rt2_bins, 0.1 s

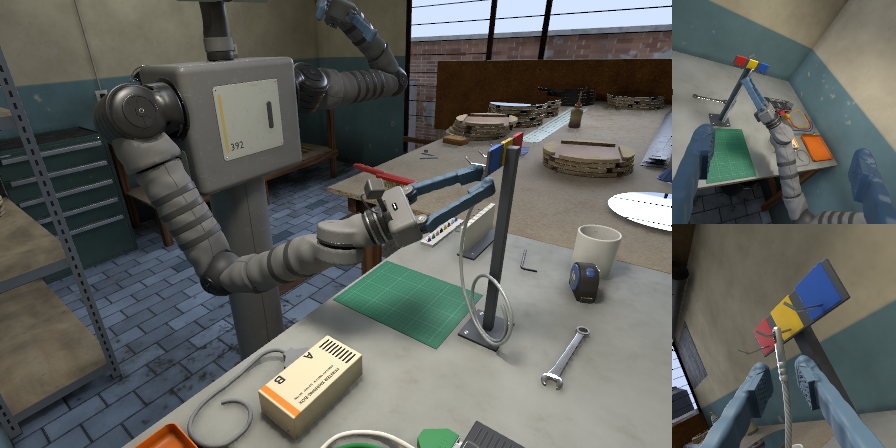R 642 28 278, 69 60 40, 72 -62 -31, 23. L 197 248 527, 73 -60 -33, -47 -79 40, 124. Camera 871 -576 495, -61 67 -42, 76 65 -5

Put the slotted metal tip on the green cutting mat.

0 128 128 128 128 128 128 255 128 128 128 128 128 128 0
